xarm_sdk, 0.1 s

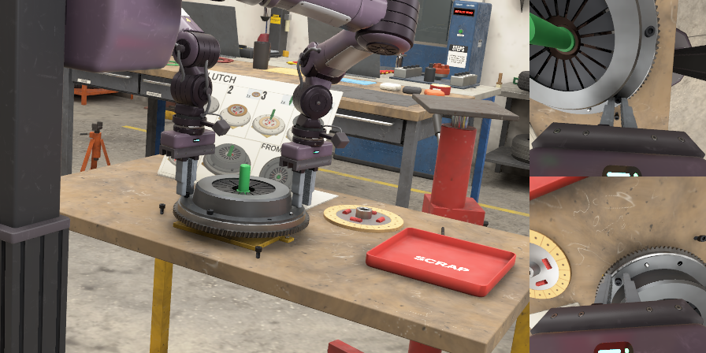R 469 -203 873, 0 0 -100, -98 19 0, 20. L 352 8 872, 0 0 -100, -98 19 0, 10. Base. Camera -870 -909 1296, 83 50 -24, 53 -84 9
right.set_servo_cartesian([469.3, -203.3, 873.0, -180.0, 0.1, -101.2])
right.set_gripper_position(152)
left.set_servo_cartesian([352.4, 8.1, 872.4, 179.8, -0.2, -101.2])
left.set_gripper_position(81)
base.move(0.0, 0.0, 0.0)

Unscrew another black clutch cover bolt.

right.set_servo_cartesian([469.4, -203.1, 873.1, -180.1, 0.1, -93.7])
right.set_gripper_position(0)
left.set_servo_cartesian([351.4, 8.3, 871.9, 179.8, -0.2, -93.7])
left.set_gripper_position(0)
base.move(0.1, 0.0, 0.0)
